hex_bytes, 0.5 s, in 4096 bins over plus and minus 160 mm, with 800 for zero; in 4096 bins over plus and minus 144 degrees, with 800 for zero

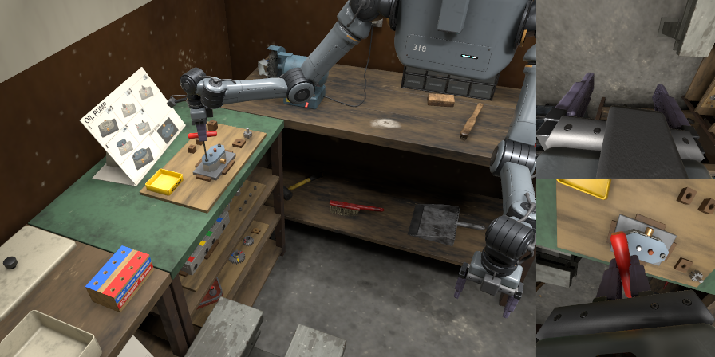R -269 862 1310, 0 100 0, -10 0 99, 18. L 444 882 617, 0 100 0, -85 0 52, 94. Base. Camera 1044, -3 63 78, 100 5 0

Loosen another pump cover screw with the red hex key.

8007FE8198008006A5FFF800800800800800800000800800800
